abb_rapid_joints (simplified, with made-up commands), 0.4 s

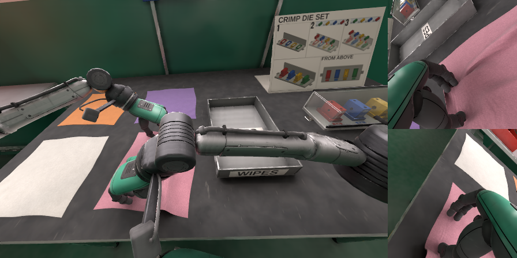R joints 93 10 -81 118 75 -64 8, 292 179 16, -1 3 -100, -15 99 3, 46, tips 15 17 124, 24 78 126, 6 78 125, -10 40 66, -22 39 60. L joints 86 73 -65 112 113 -68 -48, 482 207 15, 0 -2 -100, -15 99 -2, 43, tips 15 -20 124, 24 -81 126, 6 -77 125, -10 -41 65, -21 -39 59. Torso joints 113. Base. Head 12 28. Camera 224 19 341, 68 18 -71, 20 -98 -7
T_ROB_R: MoveAbsJ [93.4,10.4,-80.6,118.3,75.4,-63.9,7.6], v10, fine, tool0;
T_ROB_R: g_MoveTo 46.3;
T_ROB_R: Set_thumb [14.9,16.6,124.4];
T_ROB_R: Set_index [23.8,78.0,125.7];
T_ROB_R: Set_middle [6.4,78.0,125.5];
T_ROB_R: Set_ring [-9.8,40.3,65.9];
T_ROB_R: Set_little [-21.6,39.3,59.9];
T_ROB_L: MoveAbsJ [85.7,73.4,-65.4,112.5,113.1,-67.9,-48.0], v10, fine, tool0;
T_ROB_L: g_MoveTo 43.3;
T_ROB_L: Set_thumb [14.9,-20.4,124.0];
T_ROB_L: Set_index [24.5,-80.6,125.7];
T_ROB_L: Set_middle [5.9,-76.9,125.0];
T_ROB_L: Set_ring [-9.7,-40.5,65.4];
T_ROB_L: Set_little [-21.3,-39.3,58.6];
Set_torso [112.6];
Set_base [0.0,0.0,0.0];
Set_head [12.0,27.9];

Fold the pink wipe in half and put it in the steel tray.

T_ROB_R: MoveAbsJ [93.3,10.6,-80.7,118.3,75.3,-63.8,7.5], v10, fine, tool0;
T_ROB_R: g_MoveTo 53.5;
T_ROB_R: Set_thumb [14.9,9.5,124.5];
T_ROB_R: Set_index [23.6,78.0,125.9];
T_ROB_R: Set_middle [6.5,78.2,125.5];
T_ROB_R: Set_little [-21.3,39.4,59.7];
T_ROB_L: MoveAbsJ [85.6,73.4,-65.5,112.4,113.1,-67.9,-48.2], v10, fine, tool0;
T_ROB_L: g_MoveTo 54.6;
T_ROB_L: Set_thumb [14.9,-9.3,124.7];
T_ROB_L: Set_index [23.2,-79.0,125.5];
T_ROB_L: Set_middle [6.9,-79.9,125.0];
T_ROB_L: Set_ring [-9.7,-40.2,65.9];
T_ROB_L: Set_little [-21.1,-39.3,59.3];
